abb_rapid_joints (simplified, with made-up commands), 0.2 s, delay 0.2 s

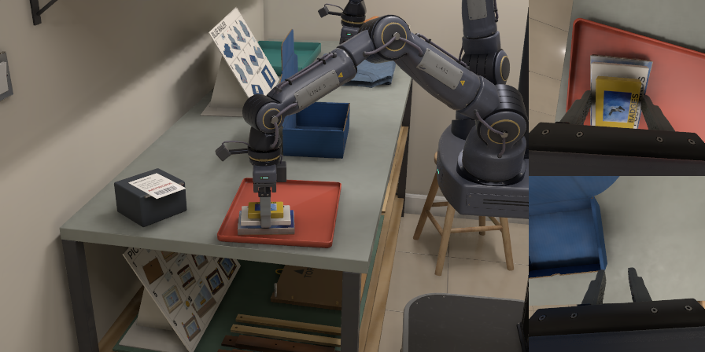R joints -62 26 -69 100 5 61 -6, 451 -212 1010, 14 -1 -99, -1 -100 1, 33. L joints 4 52 -47 59 20 68 -28, 554 474 866, 0 0 -100, 19 -98 0, 73. Torso joints 464. Base. Camera 284 1783 1540, 19 -90 -40, -98 -19 -2
T_ROB_R: MoveAbsJ [-62.4,26.1,-69.1,100.1,5.0,60.5,-5.7], v10, fine, tool0;
T_ROB_R: g_MoveTo 33.4;
T_ROB_L: MoveAbsJ [4.1,52.1,-46.6,58.6,19.6,68.5,-28.0], v10, fine, tool0;
T_ROB_L: g_MoveTo 72.6;
Set_torso [464.4];
Set_base [0.0,0.0,0.0];

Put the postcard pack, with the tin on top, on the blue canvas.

T_ROB_L: MoveAbsJ [4.1,51.9,-46.5,58.7,19.7,68.5,-28.1], v10, fine, tool0;
T_ROB_L: g_MoveTo 101.6;
Set_base [-0.2,0.0,0.0];
